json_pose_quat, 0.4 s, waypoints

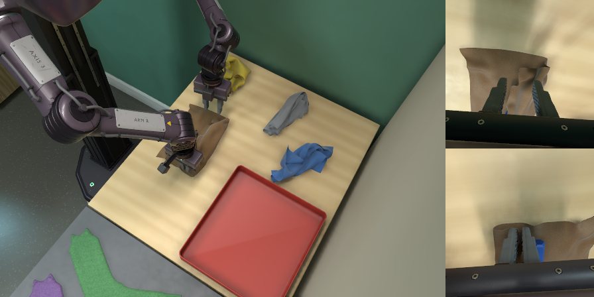R 424 -84 815, -1 3 -100, -100 0 1, 7. L 391 123 872, 9 -10 -99, 98 18 7, 37. Base. Camera 799 -510 1957, -24 42 -88, 85 53 2
{"right": {"position": [0.424, -0.084, 0.815], "rotation": [0.010, -0.707, 0.707, 0.014], "gripper": 0.007}, "left": {"position": [0.391, 0.123, 0.872], "rotation": [0.066, 0.641, 0.765, -0.012], "gripper": 0.037}, "base": [0.000, 0.000, 0.000]}

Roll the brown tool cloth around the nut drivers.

{"right": {"position": [0.419, -0.084, 0.815], "rotation": [0.014, -0.707, 0.707, 0.009], "gripper": 0.004}, "left": {"position": [0.390, 0.123, 0.872]}}
